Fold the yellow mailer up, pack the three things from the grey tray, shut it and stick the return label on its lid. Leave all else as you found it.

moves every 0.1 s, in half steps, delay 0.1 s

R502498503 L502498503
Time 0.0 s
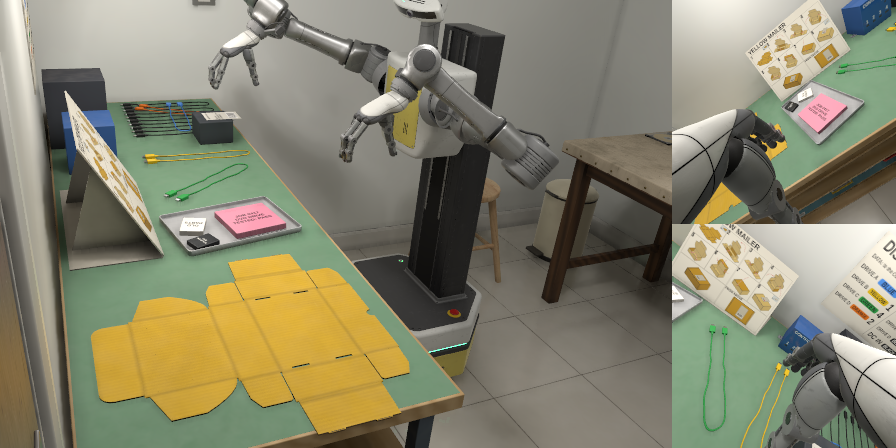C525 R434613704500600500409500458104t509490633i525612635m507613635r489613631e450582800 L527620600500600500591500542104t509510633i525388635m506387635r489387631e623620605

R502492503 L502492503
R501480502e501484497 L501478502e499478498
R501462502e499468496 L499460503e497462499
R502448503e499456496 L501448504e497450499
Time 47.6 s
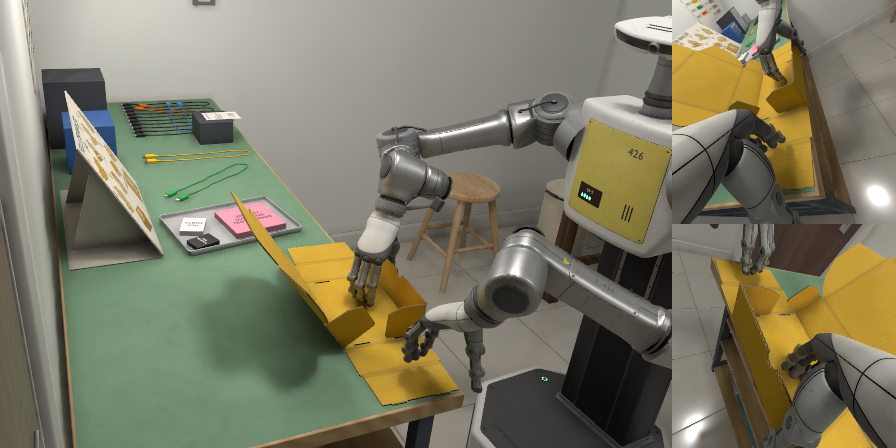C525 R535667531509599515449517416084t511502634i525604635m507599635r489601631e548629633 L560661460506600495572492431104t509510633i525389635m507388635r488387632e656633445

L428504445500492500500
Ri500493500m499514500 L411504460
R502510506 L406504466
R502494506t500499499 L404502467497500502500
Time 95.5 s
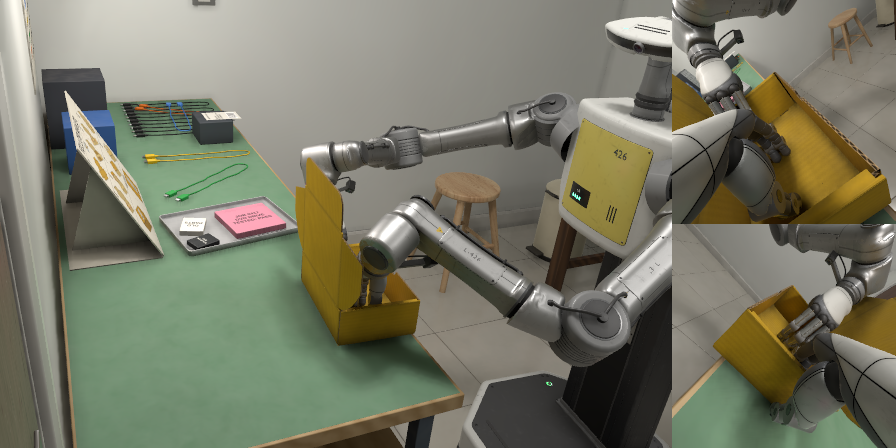C525 R506667544483597482540490409036t516535634i525589636m507585635r489581632e551632645 L527669511499600500530501405050t513482634i525416635m506417635r489416631e613639463

Rt500501500
Rt500502500
hold
Li501502500
Rt500501500
Rt500501500 Lt500502501
R500498500t500501500
Rt500501500 Lm500500501
Rt500501500 Li500502500
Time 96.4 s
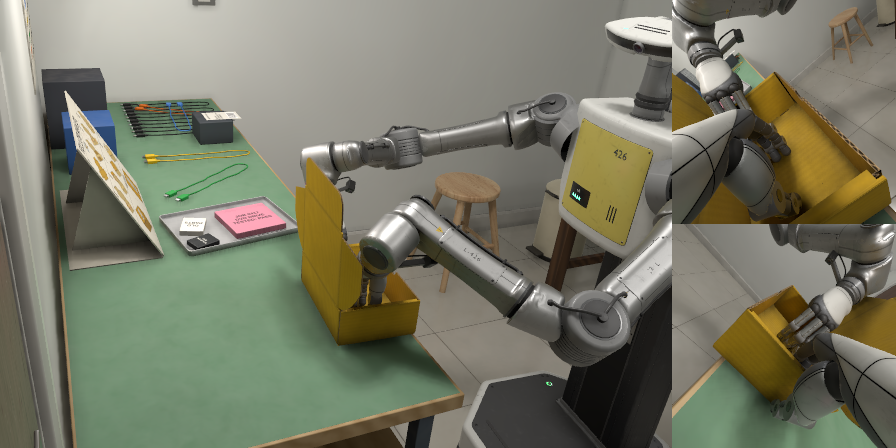C525 R506667544483597482540490409033t517539634i525589636m507585635r489581632e551632645 L527669511499600500531500405050t513482634i525416635m506416635r489416631e613638463

Rt500501500
Rt500501500
Rt500501500 Lt500502500
Rt500499500i500499500r500500499 Li499501500
Rt501512495i499491499m500495499
Rt502524489i499484498m500492498r500499499
Rt502519492i499487499m500493499r500497500 Lm501500500
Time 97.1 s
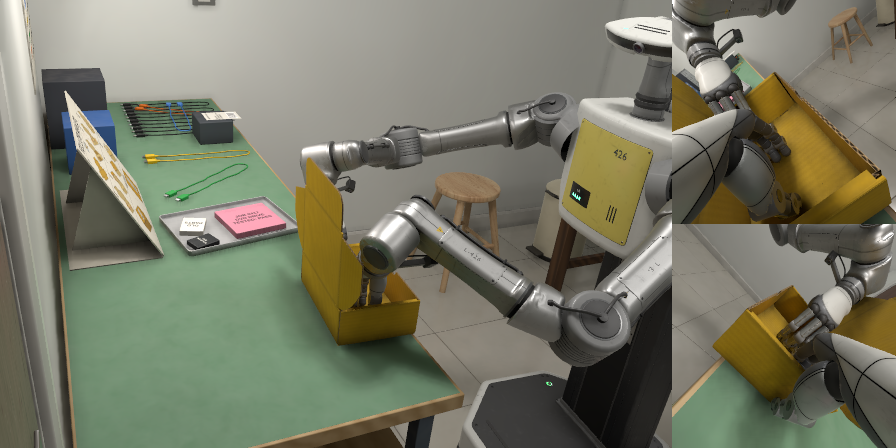C525 R506667544483597482540490409027t517542633i524586635m507584635r489582631e551632645 L527669511499600500530500405050t513482634i525417635m506416635r489416631e613639463

Rt501519492m500494499r500497500
Rt501521491i499488498m500494499r500497500
Rt502523490i499487498m500493499r500498500 Lt500501500i499500500
Rt502526487i499486497m500493498r500499500
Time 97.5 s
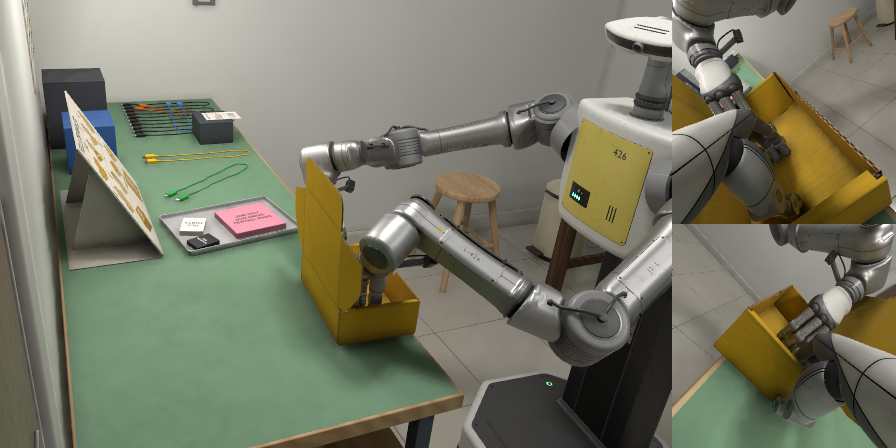C525 R506667545483597482540490409022t518544632i524582635m507581635r489579631e551632645 L527669511499600500530500405050t513483634i525417635m507416635r489416631e613639463

Rt502526487r500501500
Rt502527487i499485497m499492498r500496499 Li499499501
Rt502527487r500495499
Rt502527487r500496499 Lt500500501m500500501
